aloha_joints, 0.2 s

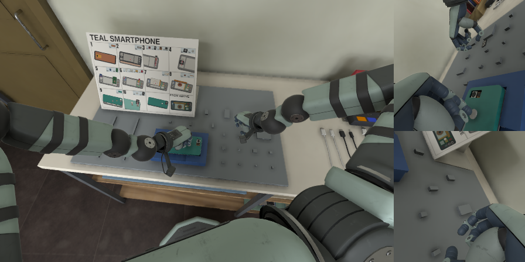R joints 141 55 5 132 18 30 -45, 422 -294 54, 0 1 -100, 100 5 0, 11, tips 14 23 90, 14 56 91, 6 36 62, -8 34 55. L joints 113 9 37 116 -10 26 -66, 420 -85 70, 13 -25 -96, -44 85 -28, 0, tips 18 -37 67, 15 -40 104, 5 -37 62, -8 -34 56. Torso joints 759. Base. Head -18 57. Camera 120 -23 629, 51 -16 -84, -31 -95 0
[1.976, 0.150, 0.654, 2.030, -0.169, 0.451, -1.149, 0.00, 0.018, -0.037, 0.067, 0.015, -0.040, 0.104, 0.005, -0.037, 0.062, -0.008, -0.034, 0.056, 2.458, 0.953, 0.093, 2.297, 0.307, 0.532, -0.792, 0.14, 0.014, 0.023, 0.090, 0.014, 0.056, 0.091, 0.006, 0.036, 0.062, -0.008, 0.034, 0.055, 0.759, 0.000, 0.000, 0.000, -0.310, 1.001]

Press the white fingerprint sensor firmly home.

[1.977, 0.151, 0.654, 2.030, -0.169, 0.450, -1.148, 0.00, 0.018, -0.037, 0.067, 0.015, -0.039, 0.105, 0.005, -0.037, 0.062, -0.008, -0.033, 0.056, 2.451, 0.984, 0.059, 2.256, 0.374, 0.594, -0.645, 0.14, 0.014, 0.022, 0.090, 0.014, 0.056, 0.091, 0.006, 0.037, 0.062, -0.008, 0.034, 0.055, 0.759, 0.000, 0.000, 0.000, -0.307, 1.000]
